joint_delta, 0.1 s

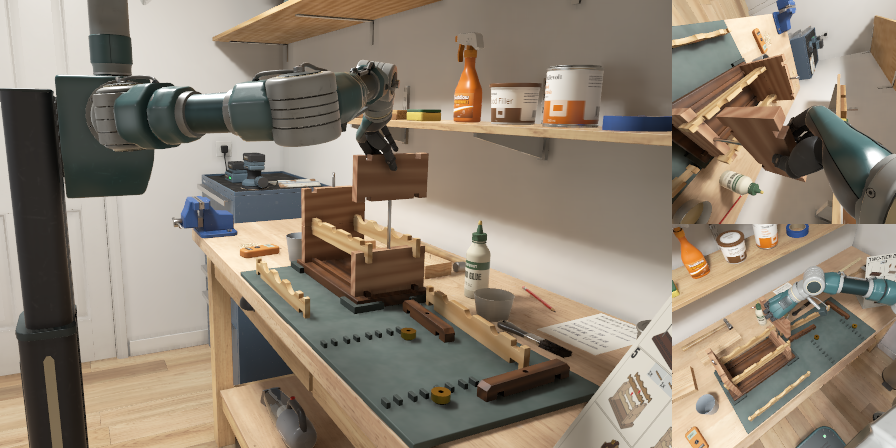R joints 95 55 -84 102 103 -52 -62, 593 -112 325, 57 2 -82, -7 100 -3, 16, tips 15 30 124, 21 61 125, 4 61 124, -12 60 121, -28 58 109. Torso joints 808. Base. Camera -15 -1171 448, 41 89 -21, 91 -42 1

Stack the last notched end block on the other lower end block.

R477504468511471546502485t499526490i500484494m500493497r500496499l500501500 T499 B500500500
